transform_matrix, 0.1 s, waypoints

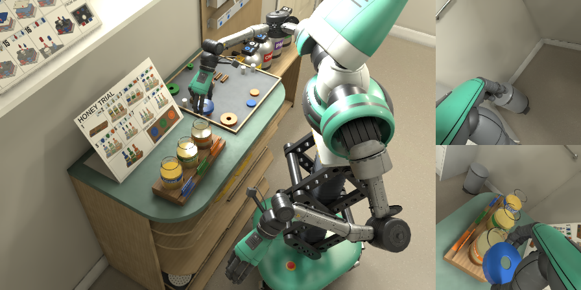R 449 -189 985, 0 0 -100, 49 87 0, 65, tips 15 6 125, 24 86 126, 6 86 125, -10 42 56, -22 42 51. L 350 454 970, -1 1 -100, -82 -57 0, 96, tips 15 12 123, 21 -106 124, 4 -106 125, -12 -107 122, -28 -104 102. Base. Camera 448 1001 2083, -3 -67 -74, -100 5 -1
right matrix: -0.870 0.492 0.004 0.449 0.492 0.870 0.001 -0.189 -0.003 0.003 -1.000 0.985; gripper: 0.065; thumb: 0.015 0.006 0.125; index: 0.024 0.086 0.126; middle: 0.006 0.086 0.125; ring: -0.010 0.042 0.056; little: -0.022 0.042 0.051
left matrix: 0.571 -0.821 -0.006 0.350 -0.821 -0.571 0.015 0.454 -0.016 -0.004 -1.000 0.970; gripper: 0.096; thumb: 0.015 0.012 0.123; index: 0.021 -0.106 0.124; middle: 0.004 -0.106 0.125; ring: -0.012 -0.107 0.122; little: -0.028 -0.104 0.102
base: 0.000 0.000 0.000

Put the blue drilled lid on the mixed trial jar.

right matrix: -0.974 0.228 0.007 0.506 0.228 0.974 0.005 -0.077 -0.006 0.007 -1.000 0.993; gripper: 0.051; thumb: 0.016 0.024 0.124; index: 0.023 0.077 0.126; middle: 0.006 0.076 0.124; ring: -0.010 0.043 0.056; little: -0.021 0.041 0.051
left matrix: 0.567 -0.824 -0.003 0.350 -0.823 -0.567 0.017 0.455 -0.016 -0.007 -1.000 0.970
